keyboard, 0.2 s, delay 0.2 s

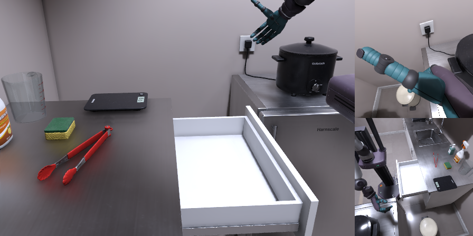R 308 199 1286, -76 65 -3, 23 30 93, 26, tips 123 19 42, 21 56 126, 4 65 126, -12 73 122, -28 89 109. Camera 414, 0 40 92, 100 1 0

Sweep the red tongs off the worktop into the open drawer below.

> a105 f20 s47 i6 q11 l2
